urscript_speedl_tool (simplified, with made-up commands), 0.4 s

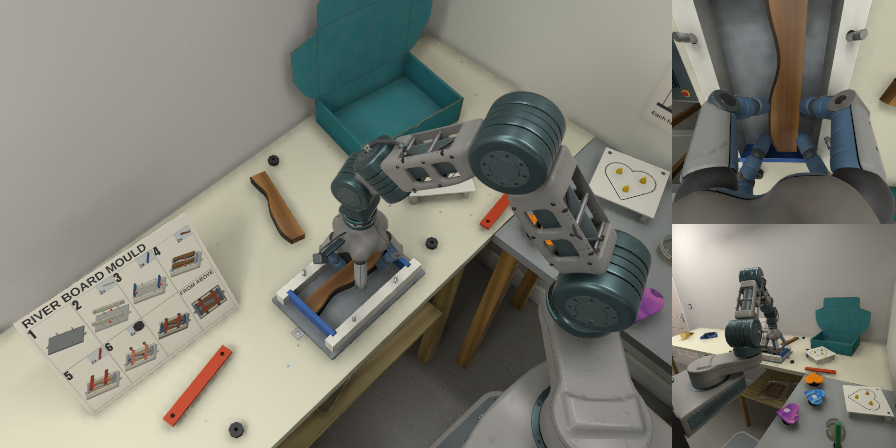R 41 1016 587, 4 100 0, 2 0 100, 56, tips 0 -37 156, 38 0 156, 0 38 157, -39 0 157. Base. Camera 1049, -1 83 56, 100 1 0

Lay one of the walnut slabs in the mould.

speedl(in_tool([0.000, 0.000, 0.000, 0.00, 0.00, 0.00]), a=5)
rq_move(153)
set_thumb([0.000, -0.024, 0.003])
set_index([0.031, 0.003, 0.005])
set_middle([0.005, 0.029, 0.006])
set_ring([-0.031, 0.003, 0.006])
set_base([0.000, 0.000, 0.000])
